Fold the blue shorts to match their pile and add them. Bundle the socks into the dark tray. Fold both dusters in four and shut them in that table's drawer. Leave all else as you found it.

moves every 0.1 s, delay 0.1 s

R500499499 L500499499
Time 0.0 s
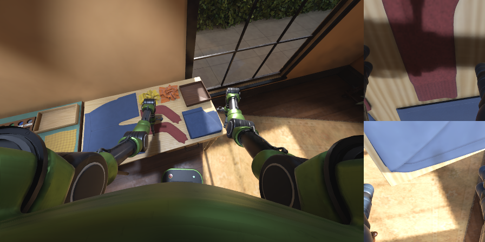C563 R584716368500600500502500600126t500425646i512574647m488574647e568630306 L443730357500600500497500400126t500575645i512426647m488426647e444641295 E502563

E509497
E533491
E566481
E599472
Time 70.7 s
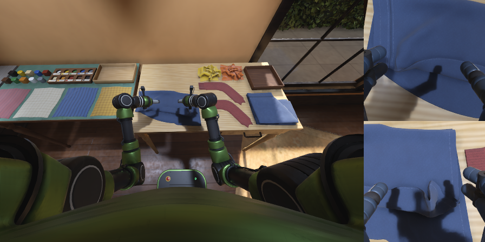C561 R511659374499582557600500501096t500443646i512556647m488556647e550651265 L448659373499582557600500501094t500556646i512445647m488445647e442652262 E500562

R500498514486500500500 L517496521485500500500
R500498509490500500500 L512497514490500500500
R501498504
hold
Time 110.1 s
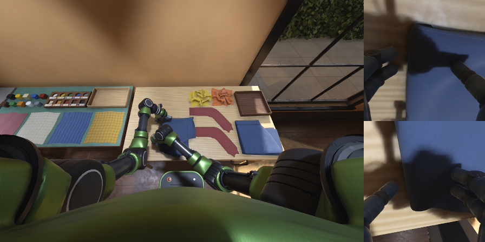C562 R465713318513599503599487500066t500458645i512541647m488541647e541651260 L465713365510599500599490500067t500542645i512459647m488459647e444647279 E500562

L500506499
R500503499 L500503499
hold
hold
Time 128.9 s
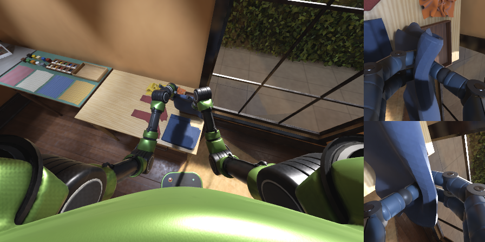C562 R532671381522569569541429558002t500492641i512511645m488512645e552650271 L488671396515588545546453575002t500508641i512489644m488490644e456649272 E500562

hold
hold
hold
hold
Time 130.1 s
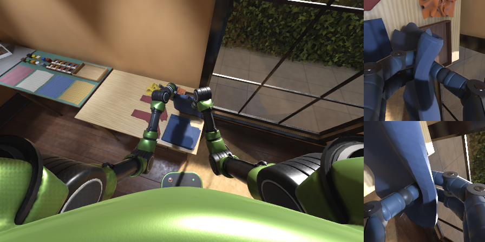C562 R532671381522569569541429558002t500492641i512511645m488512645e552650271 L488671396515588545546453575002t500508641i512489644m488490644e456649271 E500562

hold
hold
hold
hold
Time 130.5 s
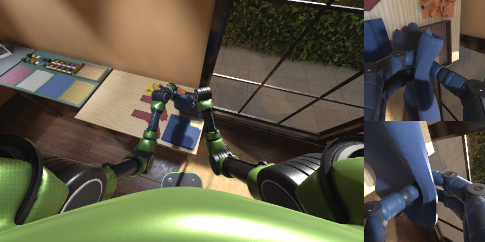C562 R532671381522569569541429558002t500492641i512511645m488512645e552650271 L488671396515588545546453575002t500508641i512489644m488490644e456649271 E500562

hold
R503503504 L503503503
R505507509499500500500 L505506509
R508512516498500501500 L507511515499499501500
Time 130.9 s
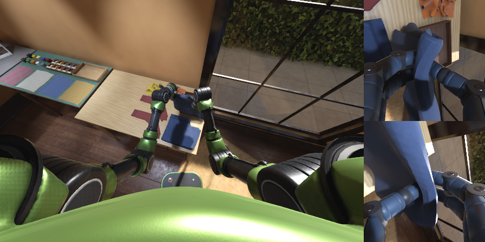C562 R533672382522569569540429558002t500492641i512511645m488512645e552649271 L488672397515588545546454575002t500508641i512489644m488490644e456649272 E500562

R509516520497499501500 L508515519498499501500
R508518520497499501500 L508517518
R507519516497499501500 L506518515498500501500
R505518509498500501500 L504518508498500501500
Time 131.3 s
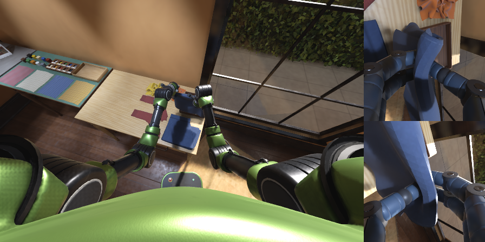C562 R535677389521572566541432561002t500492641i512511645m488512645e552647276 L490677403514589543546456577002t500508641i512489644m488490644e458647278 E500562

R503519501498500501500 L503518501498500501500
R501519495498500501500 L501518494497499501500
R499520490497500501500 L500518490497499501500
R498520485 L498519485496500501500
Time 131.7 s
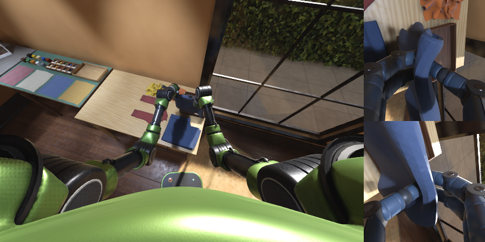C562 R535684390520574564542434562003t500492641i512511645m488512645e553647278 L491684404513591541546458578002t500508641i512489644m488490644e459646280 E500562

R496520482498499501500 L497520482496500501500
R495520479498499501500 L495520479497500501500
R494520477498500501500 L495519477497500501500
R494520475498500501500 L494520475497500501500
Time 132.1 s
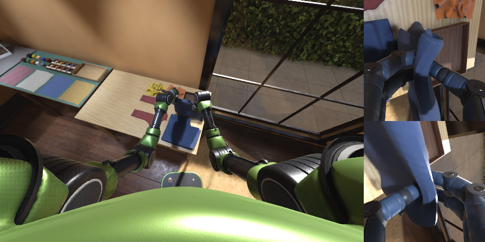C562 R533690384519576563542436564003t500492641i512511645m488512645e553648274 L489690398512592537547462580002t500508641i512489644m488490644e458647277 E500562

R494520474498500501500 L494520474496500502500
R494520474497500501500 L494520474496500502500
R494520475 L494519475496500501500
R495521476498500501500 L494520476496500501500
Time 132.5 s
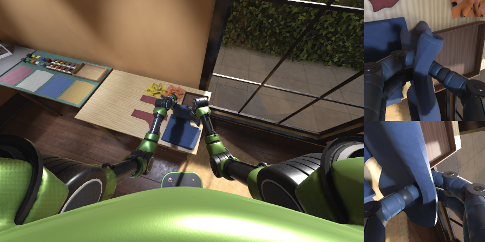C562 R531697376519578560543438566003t500492641i512511645m488512645e553650268 L486697390510594533547467581002t500508641i512489644m488490644e456650271 E500562

R495520477498500501500 L495519477497500501500
R495520478 L495519478498500501500
R495519478498499500500 L495518478498500501500
R495519478 L495518478
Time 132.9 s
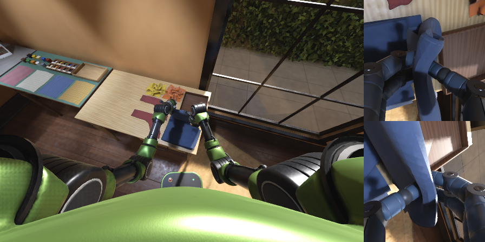C562 R528704368519579559543440567003t500492641i512511645m488512645e554652263 L484704383509595530548470582002t500508641i512489644m488490644e455651265 E500562

R495518479499500501500 L495518478498500501500
R495519478498500501500 L495518478498500501500
R495518479 L495518478498499501500
R495518478 L496518478498499501500
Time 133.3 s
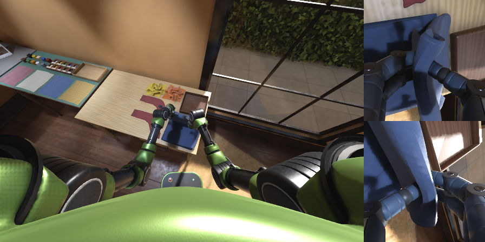C562 R526710362518580557543441568003t500492641i512511645m488512645e555653258 L481710376508596527548472583002t500508641i512489644m488490644e453653259 E500562

R495518478499500501500 L496518478498500500500
R495518478499500501500 L496517478498500500500
R495519478498500501500 L495517478498500501500
R495519479 L495518478498500501500m500519491
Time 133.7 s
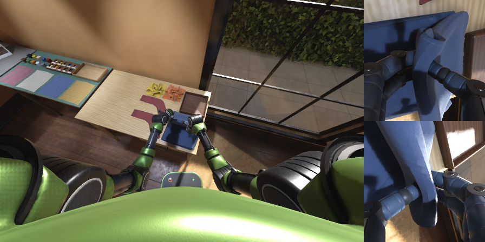C562 R524716354518581556544442569003t500492641i512511645m488512645e556654253 L479716369508596525548474584002t500508641i512489644m488490644e452653254 E500562

R495519478 L495518479498500501500
R495519479498499501500 L495518478
R495518479 L495518479498500501500
R495519479498500501500 L495519478
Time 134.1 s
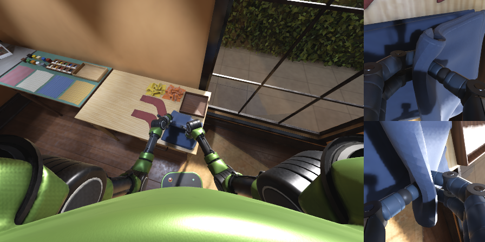C562 R521723348517582555544444570003t500492641i512511645m488512645e557654249 L477723362507597524548476584001t500508641i512489644m488490644e451654249 E500562

R495519478498500501500 L496518479
R495519479498500501500 L496519478498500500500
R495519479498500501500 L495518478
R495519479498500501500 L495518479
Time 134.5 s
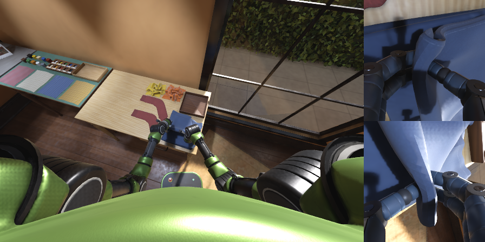C562 R519729341517583553544446571003t500492641i512511645m488512645e558654246 L475729355507597522549478584001t500508641i512489644m488490644e450654244 E500562

R495518479 L495518479499500501500
R496515482498500500500 L497515482
R498513486 L498512485499499501500
R499508491
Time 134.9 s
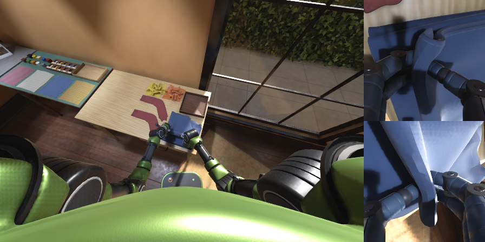C562 R517735335516584551545447572003t500492641i512511645m488512645e559654244 L473735349506598521549479585001t500508641i512489644m488490644e449654240 E500562

L501503495
hold
hold
hold
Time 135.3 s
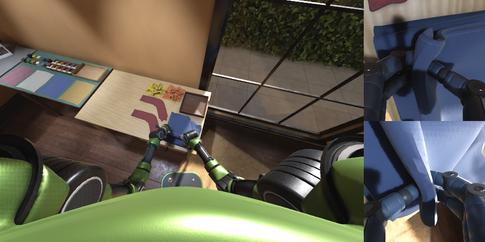C562 R517736333516585551545448573003t500492641i512511645m488512645e559654244 L472736347506598520548479585001t500508641i512489644m488490644e448654239 E500562

hold
hold
R502502499
hold
hold
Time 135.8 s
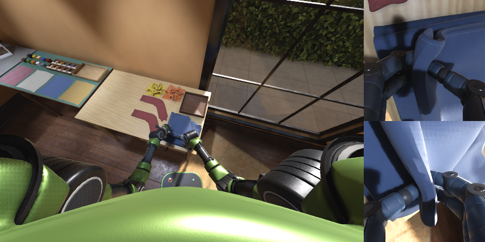C562 R517736333516585551545448573003t500492641i512511645m488512645e559654244 L472736347506598520548479585001t500508641i512489644m488490644e449654239 E500562

hold
hold
R500502498499500501500 L501501498
R500503496 L500502496
R499504495 L499503494
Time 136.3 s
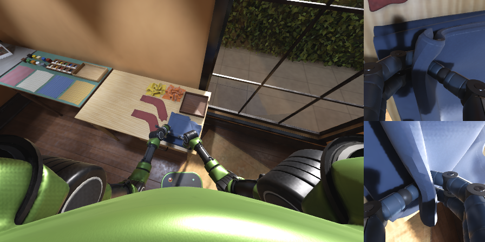C562 R517736333516585551545448573003t500492641i512511645m488512645e559654244 L472736347506598520548479585001t500508641i512489644m488490644e449654239 E500562

R498504493498500501500 L499504493
R497504492 L498505492
R497504492498499501500 L498505492
R498504493 L498504493
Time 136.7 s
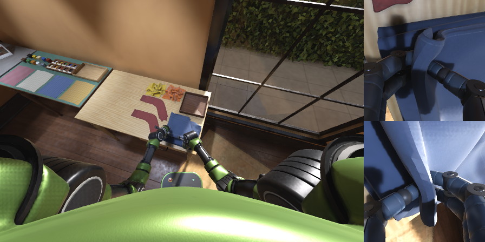C562 R516738331515586549545450574003t500492641i512511645m488512645e559654244 L471737346506598520548479585001t500508641i512489644m488490644e448654238 E500562

R499504495 L499503494
R499503496499500500500
L501501497
hold
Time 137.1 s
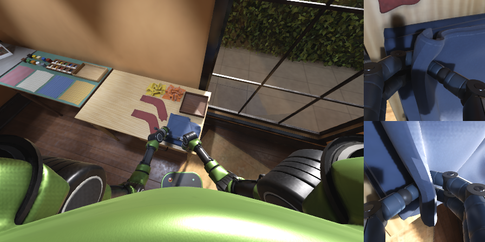C562 R515739330515586548545451574003t500492641i512511645m488512645e559654244 L470739344506598520548479585001t500508641i512489644m488490644e448654237 E500562

hold
hold
hold
hold
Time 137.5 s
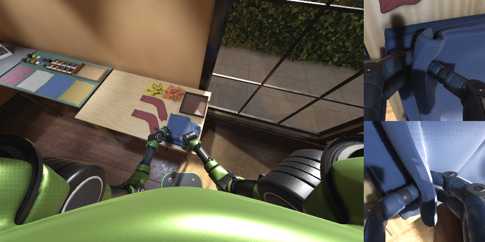C562 R515739330515587548545451575003t500492641i512511645m488512645e559654244 L470739344506598520548479585001t500508641i512489644m488490644e448654236 E500562

R501500498t500520489i500481491m500480491 L501500498t500480489i500519492m500517492
R501500497t500519490i500482491m500481491 L501500497t500481490i500517492m500516493
Rt500517491i500484492m500482492 L501500496t500483491i500516493m500515493
R500500497t500508497i500491496m500490496 L501499496t500492497i500508497m500508497
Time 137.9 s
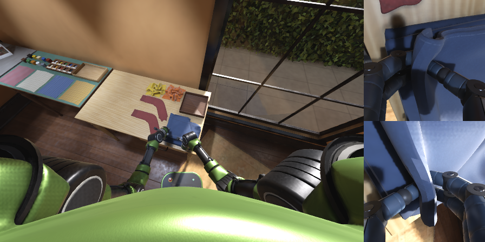C562 R515739329515587548545451575003t500492641i512511645m488512645e559654244 L470739344506598520548479585002t500508641i512489645m488490644e448654236 E500562

R500500497t500494503i500504501m500503501 L501499496t500507503i500496501m500495501
R500499496t500488504i500509502m500507501 L501499496t500512504i500492502m500491502
Rt500484504i500513502m500511501 L501500496t500516504i500488502m500487502
R500499497t500485503i500511501m500511501 L501499496t500515502i500488501m500487501
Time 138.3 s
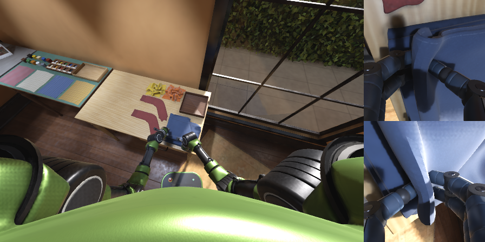C562 R514738329515587548545451575011t500487643i512514646m488515646e560654243 L470739343506598520548479585011t500514644i512486646m488486646e448654235 E500562

R500500497t500491501m500507500 L501500496t500509501i500492500m500493501
R500500497i500505500m500505500 Lt500505500i500495500m500495500
R500500497t500497499i500505500m500504500 L501500497t500503500i500496500m500496500
Lm500497500
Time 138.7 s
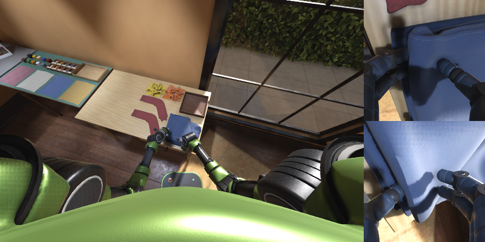C562 R514738328515587548545451575035t500473646i512524647m488525646e560654243 L469738342506598520548479585035t500527646i512475647m488475647e448654235 E500562

Ri500502500 L502499497
R501500498
L502500498
L502500499
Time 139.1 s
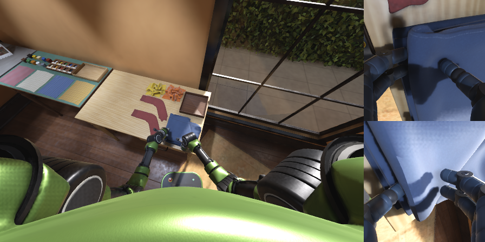C562 R514738328515587548545451575040t500471645i512528647m488527647e560654243 L469738341506598520548479585040t500529646i512472647m488472647e448654234 E500562

R501501499
hold
hold
hold
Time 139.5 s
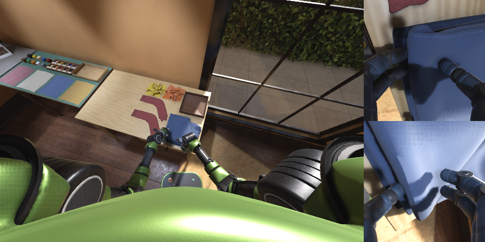C562 R514738327515587548545451575040t500471645i512528647m488527647e560654243 L469738341506598520548479585040t500529646i512472647m488472647e448654234 E500562

hold
hold
L503501499
L504501499
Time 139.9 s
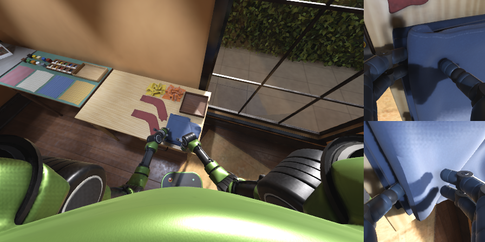C562 R514738327515587548545451575040t500471645i512528647m488527647e560654243 L469738342506598520548479585040t500529646i512472647m488472647e448654234 E500562

hold
hold
hold
R500498497t500499500i500501500m500502500 L501497496t500501500i500499500m500498500
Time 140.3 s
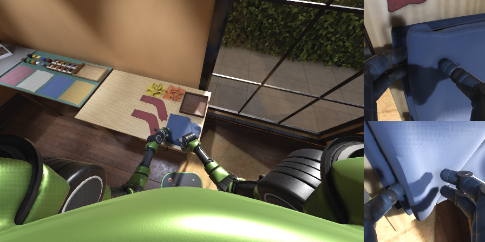C562 R514738327515587548545451575040t500471645i512528647m488527647e560654242 L469739342506598520548479585040t500529646i512472647m488472647e448654234 E500562

R500494494t500496500i500504500m500505500 L500493494t500503500i500497500m500496500
R499489491 L498488491t500504500i500496500m500496500
R498485489t500496500i500504500m500504500 L498483490
R499482491500501501500i500503500m500503500 L498481491500501501500t500503500i500496500m500497500
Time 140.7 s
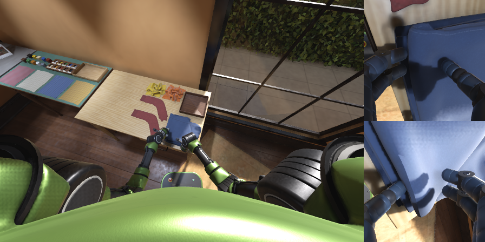C562 R513736326515587548545451575046t500468645i512530647m488531647e561654241 L469736340506598520548479585045t500531646i512470647m488470647e448653232 E500562

R500481494501502502500t500497500i500504500m500503500 L500480495500502501500t500503500m500497500
R501481497501504502500i500503500 L500479498500503501500t500503500i500497500m500497500
R501481498501504502500t500497500i500503500m500503500 L500479499500503501500t500503500i500497500m500497500
R501480500501505502500 L500478499500503501500m500497500
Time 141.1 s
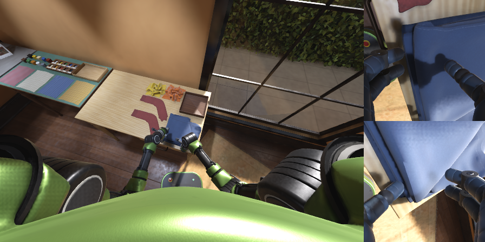C562 R513729324515587548547451573052t500465645i512534647m488534647e563654238 L468730339506598520550479584051t500535646i512466647m488467647e447653228 E500562

R501479500501505503500t500497500i500503500m500503500 L499478500500503501500t500503500i500497500m500497500
R501479500501505503500 L499478500500503501500
R501480499501505503500m500502500 L500478500500503500500t500502500i500498500m500498500
R501483499500504502500 L501481499500503500500m500498500
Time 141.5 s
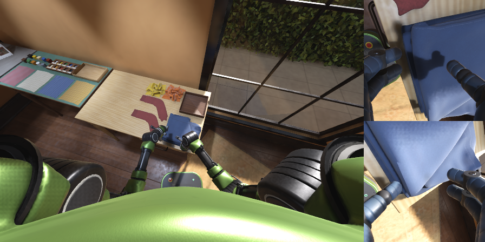C562 R512722325515586548553452570057t500462645i512537647m488536647e564654237 L467722339506598520553480582057t500538646i512464647m488464647e447653227 E500562

R501486499500503502500i500501500m500501500 L501485499
L501491499
L501496499500501501500
hold
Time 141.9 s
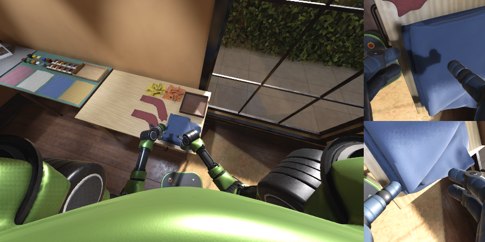C562 R512716324515587547557453568059t500462645i512537647m488537647e565654236 L466716339507598520555479581059t500538646i512463647m488462647e447653226 E500562

hold
hold
B501501500
B501506499
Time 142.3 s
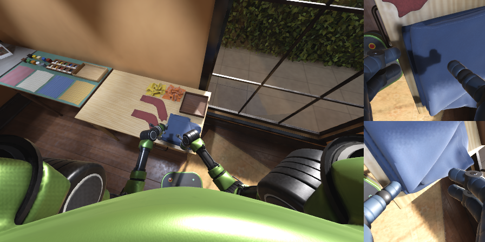C562 R513716324515587547557453568059t500462645i512538647m488537647e565654235 L466716339506598520556480580059t500538646i512463647m488462647e447652226 E500562

B502512497
R501500499 B503519494
B503527493
B502536491
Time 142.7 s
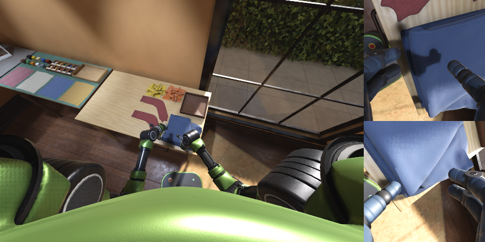C562 R512716324515587548557453568059t500462645i512538647m488537647e565654236 L466716339506598520556480580059t500538646i512463647m488462647e447652226 E500562

B500545490
B496553488
B492562488
B488571485
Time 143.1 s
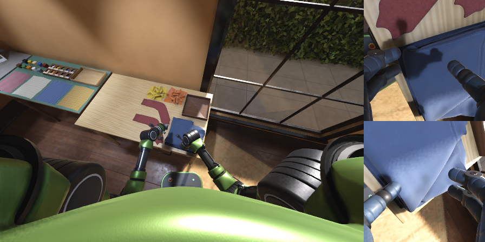C562 R513716324515587547557454568059t500462645i512538647m488537647e565654235 L466716339506598520556480580059t500538646i512463647m488462647e447652225 E500562

B488576482
B488580481
B490582482
B492583483
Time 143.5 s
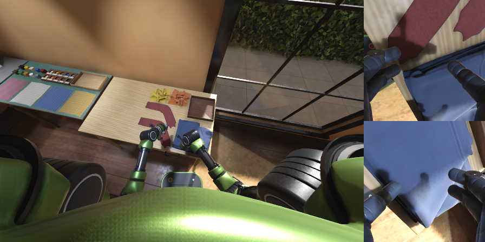C562 R513716324515587548557453568059t500462645i512538647m488537647e565654235 L466716339506598520556480580059t500538646i512463647m488462647e447652225 E500562

B502576483
B512568484
B518564482
B521561481
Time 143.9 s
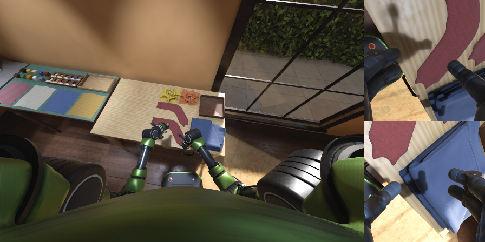C561 R520714331516586549556452567059t500462645i512538647m488538647e575653245 L474715346508597522556478580059t500538646i512463647m488462647e458653238 E500562

B522560482
L499499494 B519561483
B516562483
B513560484
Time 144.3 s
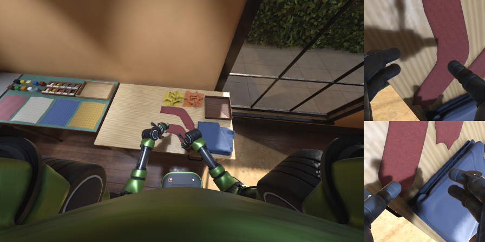C563 R512716321514588546558455568059t500462645i512538647m488538647e562652228 L466716336505598519557482580059t500538646i512463647m488462647e443651219 E500562

B511558485
B508553487
L500506514 B510550485
B513546486
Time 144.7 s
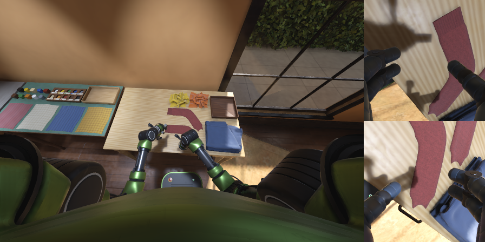C561 R509713330515586549557452567059t500462645i512538647m488538647e561653247 L463713344506597522556478580059t500538646i512463647m488462647e445652236 E500562

B513542487
R501501502500500500500 B511537488
B508532490
B505527493
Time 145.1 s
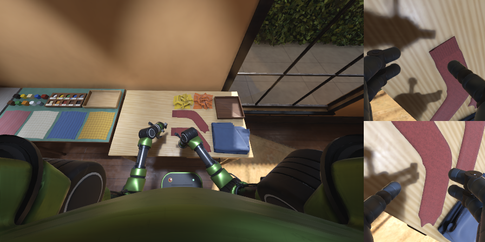C562 R509716327515587547557454568059t500462645i512538647m488538647e559653239 L463716342506598519556481580059t500538646i512463647m488462647e445652229 E500562

R502498494 B503521495
B502514496
B502507497
L503500503
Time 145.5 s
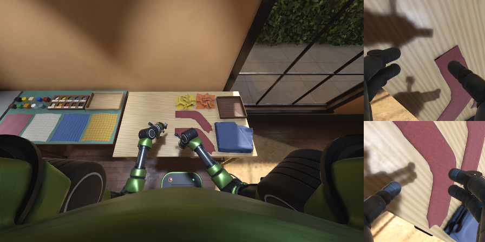C561 R509715329515586548557453567059t500462645i512538647m488538647e560653244 L463715344506598520556480580059t500538646i512463647m488462647e445652234 E500562

hold
hold
hold
hold
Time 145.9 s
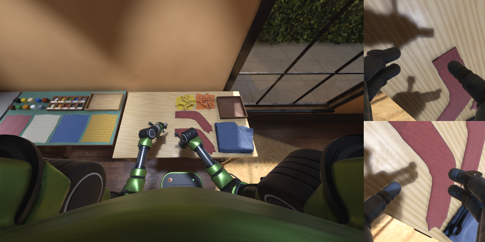C562 R508715328515587548557453568059t500462645i512538647m488538647e558653242 L462715343506598520556480580059t500538646i512463647m488462647e443652231 E500562

hold
hold
hold
hold
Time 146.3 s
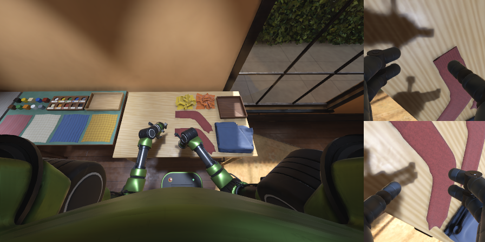C561 R509715329515587548557453567059t500462645i512538647m488538647e559653243 L462715343506598520556480580059t500538646i512463647m488462647e444652233 E500562

hold
hold
hold
R503497503500504501500 L501499503500501501500
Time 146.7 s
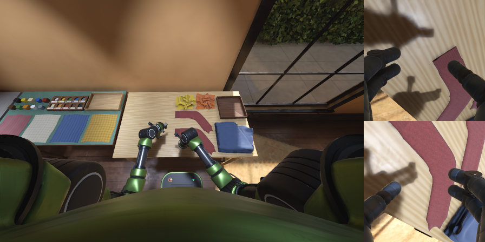C561 R508715328515587548557453568059t500462645i512538647m488538647e559653242 L462715343506598520556480580059t500538646i512463647m488462647e444652232 E500562

R506494507500508501500 L502498508500503501500m500501500
R511490513500514502500 L504496514500506502500
R515487516501518503500 L506495518500508502500
R518485518501521504500 L507493521499509503500
